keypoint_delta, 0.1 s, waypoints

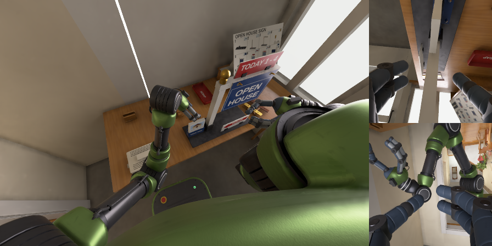R 231 344 243, -97 16 -16, 16 -1 -99, 16, tips 0 -17 145, 12 16 146, -12 16 146. L 40 460 354, 54 82 17, -37 5 93, 60, tips 0 39 146, 12 -38 147, -12 -38 147. Base. Camera 1420, 0 85 53, 100 0 0

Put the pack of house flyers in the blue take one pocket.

done
